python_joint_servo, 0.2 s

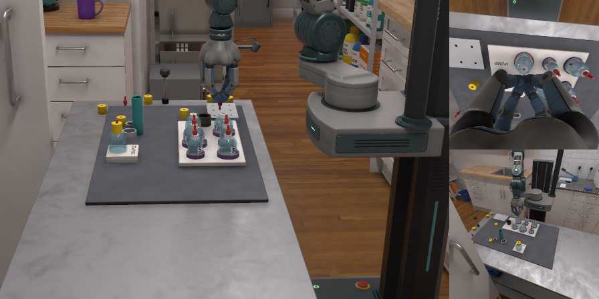R joints 68 -85 5 126 0 49 -32, 406 -65 137, 0 0 -100, 65 76 0, 1, tips 0 -10 157, 11 0 158, 0 10 157, -9 0 158. Torso joints 590. Camera 539 1809 743, -7 -92 -38, -100 7 2
arm.servo_j([1.179, -1.480, 0.081, 2.207, -0.003, 0.854, -0.557])
arm.gripper.move(0.001)
arm.move_thumb(0.000, -0.010, 0.157)
arm.move_index(0.011, 0.000, 0.158)
arm.move_middle(0.000, 0.010, 0.157)
arm.move_ring(-0.009, 0.000, 0.158)
torso.move(0.590)

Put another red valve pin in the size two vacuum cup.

arm.servo_j([1.181, -1.479, 0.081, 2.207, -0.005, 0.853, -0.559])
arm.move_thumb(0.000, -0.003, 0.153)
arm.move_index(-0.003, -0.001, 0.151)
arm.move_middle(0.000, -0.001, 0.151)
arm.move_ring(0.004, -0.001, 0.151)
